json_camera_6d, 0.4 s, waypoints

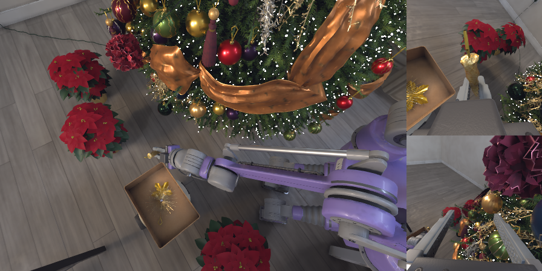R 204 -358 232, -87 -15 48, 30 -92 25, 80. L -188 66 790, -67 -8 74, 0 -99 -10, 15. Camera 1356, 5 -37 -93
{"right": {"position": [0.204, -0.358, 0.232], "rotation": [-0.402, -0.358, -0.843, 0.299, -0.921, 0.249], "gripper": 0.080}, "left": {"position": [-0.188, 0.066, 0.790], "rotation": [-0.740, 0.072, -0.669, -0.002, -0.995, -0.105], "gripper": 0.015}}

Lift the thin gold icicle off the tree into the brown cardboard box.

{"right": {"position": [0.204, -0.358, 0.232], "rotation": [-0.403, -0.358, -0.843, 0.299, -0.921, 0.249], "gripper": 0.080}, "left": {"position": [-0.194, 0.136, 0.784], "rotation": [-0.651, 0.499, -0.571, -0.335, -0.865, -0.374], "gripper": 0.013}}
